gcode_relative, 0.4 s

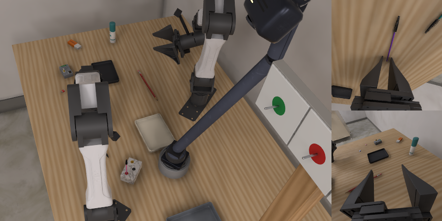R 302 -369 127, 78 49 -39, 56 -83 6, 75. L 270 53 13, 10 -4 -99, 44 90 1, 20. Camera -208 590 999, 26 -59 -76, -86 -50 9

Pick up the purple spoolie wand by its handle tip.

T2 G91 G1 X-0.2 Y-2.0 Z0.1 A-0.7 B0.0 C-0.2 S0.0
